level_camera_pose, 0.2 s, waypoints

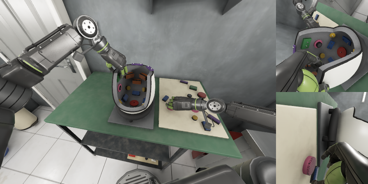R 222 456 382, -10 64 76, -99 0 -14, 38, tips 15 10 125, 15 83 126, 7 43 74, -10 40 66, -21 39 60. L -106 259 417, -12 91 40, -95 -23 23, 26, tips 11 -22 124, 23 -63 126, 5 -63 125, -10 -43 56, -22 -41 51. Base. Camera 509, 0 68 73, 100 0 0
R555614345490564576401500486038t500500500i500500500m500500500r500500500l500500500 L474565354488591540405477523026t500500500i500500500m500500500r500500500l500500500 B500500500

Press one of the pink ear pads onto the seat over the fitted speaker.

R555615345489564576401500486038m500500499 L474565354489591540406477525012t507446471i497528487m500523487r500501500l501501501 B500500499
